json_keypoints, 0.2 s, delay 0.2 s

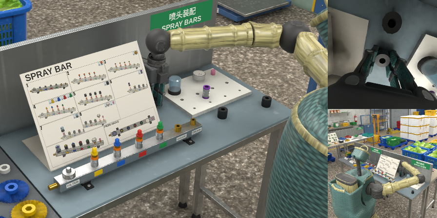R 798 -117 26, 2 6 -100, -14 -99 -6, 31. Base. Camera -344 1092 1050, 56 -63 -54, -72 -69 4
{"arm": {"points": [795.8, -123.6, 146.0, 801.3, -91.9, 27.6, 794.4, -141.9, 24.8]}, "base": [0.0, 0.0, 0.000]}

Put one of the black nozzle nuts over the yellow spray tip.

{"arm": {"points": [789.5, -125.2, 158.3, 792.6, -98.1, 39.7, 789.5, -138.6, 37.4]}}
